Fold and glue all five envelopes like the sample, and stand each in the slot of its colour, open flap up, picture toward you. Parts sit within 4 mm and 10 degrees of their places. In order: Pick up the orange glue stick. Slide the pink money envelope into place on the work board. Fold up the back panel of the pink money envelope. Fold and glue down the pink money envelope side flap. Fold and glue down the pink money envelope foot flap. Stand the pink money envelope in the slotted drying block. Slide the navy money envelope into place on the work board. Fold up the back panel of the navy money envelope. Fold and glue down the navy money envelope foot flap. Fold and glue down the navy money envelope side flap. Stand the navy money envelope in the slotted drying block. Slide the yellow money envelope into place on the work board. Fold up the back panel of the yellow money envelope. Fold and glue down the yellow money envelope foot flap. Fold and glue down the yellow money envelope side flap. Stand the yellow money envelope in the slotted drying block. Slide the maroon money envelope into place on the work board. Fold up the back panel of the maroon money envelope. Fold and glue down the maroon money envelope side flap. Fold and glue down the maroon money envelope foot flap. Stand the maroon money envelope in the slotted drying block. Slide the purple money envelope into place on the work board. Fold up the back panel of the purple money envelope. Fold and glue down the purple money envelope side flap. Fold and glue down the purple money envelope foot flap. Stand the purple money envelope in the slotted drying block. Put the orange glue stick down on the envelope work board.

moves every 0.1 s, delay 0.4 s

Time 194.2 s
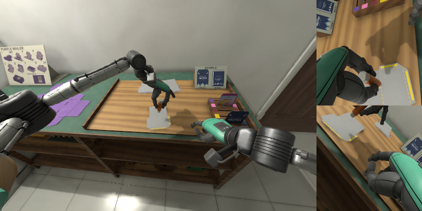C542 R535597309495599516474483595000t533578595i529610621m506540564r490537559l478537555e616556230 L495585346485598489411482457012t516468624i521441627m504442626r484363606l480463555e409546301 E518529

L511516502504489493500
L508519501503492495500
L504511500
hold
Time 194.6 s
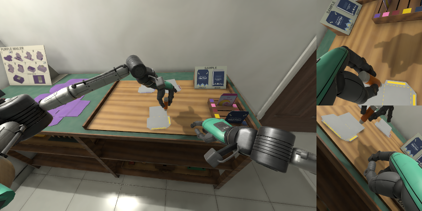C542 R535597309495599516474483595000t533578595i529610621m506540564r490537559l478537555e616556230 L502585348502600495422498438012t516468624i521441627m504442626r484363606l480463555e407548300 E518529

hold
hold
L499502500500493500500
L499503500500486500500e501499501
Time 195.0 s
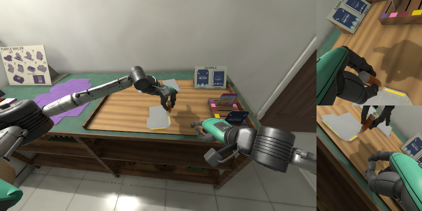C542 R535597309495599516474483595000t533578595i529610621m506540564r490537559l478537555e616556230 L505591349508600499428505431012t516468624i521441627m504442626r484363606l480463555e406552299 E518529

L499504499500483500500
L500503499500482500500
L499504499500482500500
L499504499500483500500
L499505499500483500500
